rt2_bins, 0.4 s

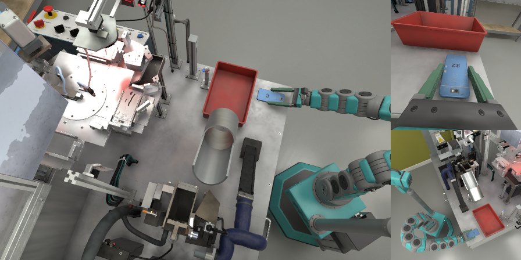R 562 57 15, 65 65 -41, 71 -71 1, 61. Camera 255 642 1215, 27 -15 -95, -48 -87 0

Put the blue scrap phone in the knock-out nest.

0 127 128 137 127 131 130 92
